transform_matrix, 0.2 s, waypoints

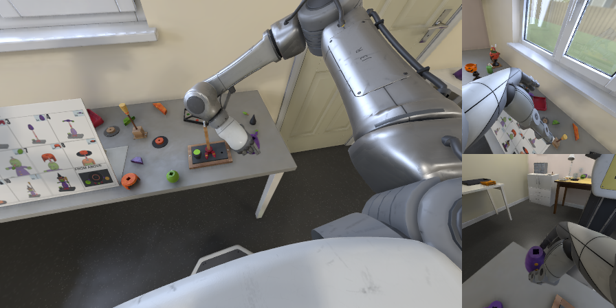R 456 -207 105, 13 -54 -83, -98 -19 -4, 31, tips 13 15 134, 16 77 135, 7 47 69, -11 46 60. L 601 351 473, 54 -45 -71, -61 -79 5, 104, tips 9 10 133, 25 -112 135, 6 -113 135, -11 -113 131. Base. Camera 126 -21 551, 57 -19 -80, -31 -95 0
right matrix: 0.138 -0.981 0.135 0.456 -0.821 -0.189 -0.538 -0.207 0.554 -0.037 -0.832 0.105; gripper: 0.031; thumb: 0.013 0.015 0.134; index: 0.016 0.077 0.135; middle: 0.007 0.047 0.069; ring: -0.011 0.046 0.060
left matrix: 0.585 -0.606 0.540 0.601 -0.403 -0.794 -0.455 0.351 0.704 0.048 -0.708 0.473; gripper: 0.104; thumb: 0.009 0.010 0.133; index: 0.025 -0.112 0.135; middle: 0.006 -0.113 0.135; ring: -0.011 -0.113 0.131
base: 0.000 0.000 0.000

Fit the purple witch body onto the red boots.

right matrix: 0.278 -0.934 0.225 0.461 -0.785 -0.356 -0.506 -0.200 0.553 -0.036 -0.832 0.119; gripper: 0.016; thumb: 0.014 0.037 0.131; index: 0.019 0.057 0.130; middle: 0.007 0.049 0.068
left matrix: 0.584 -0.606 0.540 0.601 -0.404 -0.794 -0.454 0.351 0.704 0.048 -0.709 0.473
